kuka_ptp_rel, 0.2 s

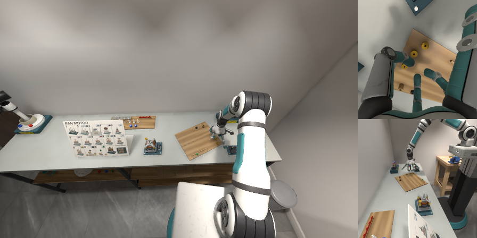R joints 4 57 91 0 33 -103, 623 -44 920, -1 0 -100, -15 99 0, 30, tips 0 -23 132, 113 -36 129, 14 18 133, -13 19 133, -111 -36 131. Torso joints 866. Base. Camera 20 195 1809, 64 8 -76, 12 -99 0

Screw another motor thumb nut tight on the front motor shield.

PTP_REL {A1 1.70, A2 3.20, A3 -2.33, A4 0.84, A5 -1.22, A6 -2.78}
GRIP(30.3)
